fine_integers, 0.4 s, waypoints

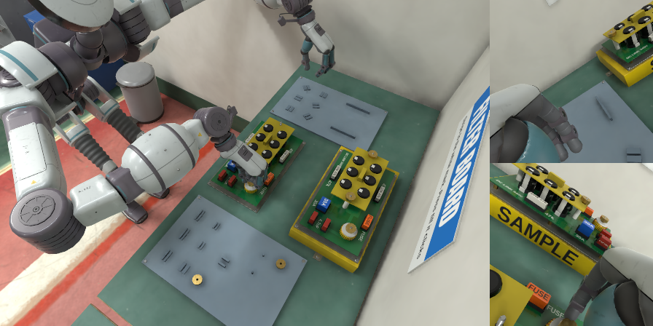R 764 -2 870, 4 0 -100, 100 -1 4, 9, tips 18 37 153, 26 77 155, 9 56 87. L 726 486 975, 1 -1 -100, -100 0 -1, 29, tips 22 -33 153, 34 -82 155, 9 -83 154. Base. Camera 1031 -477 1721, -31 50 -81, 84 54 2
76429,-215,87001,22091,21971,400,899,1846,3712,15313,2580,7693,15473,895,5608,8679,72603,48612,97543,-22214,22165,-192,2892,2178,-3312,15279,3389,-8218,15482,938,-8272,15422,0,0,0

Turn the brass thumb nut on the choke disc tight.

76387,-114,87081,22098,21964,402,1632,2105,3282,15317,2435,8294,15497,894,5606,8688,72596,48636,97544,-22214,22165,-196,2931,2188,-3321,15316,3387,-8226,15480,935,-8229,15423,3,18,0
